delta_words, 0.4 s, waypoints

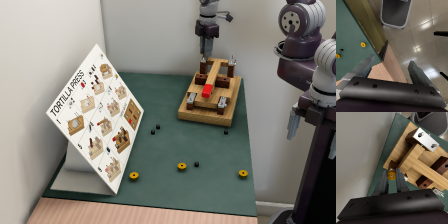R 147 602 1326, -1 100 0, 45 0 -89, 23. L 343 545 677, 0 100 0, 73 0 -68, 94. Base. Camera 1602, 0 56 83, 100 1 0

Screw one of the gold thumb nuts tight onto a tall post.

R right 0 cw 9 close 23 L right 0 tipaway 0 B500500500
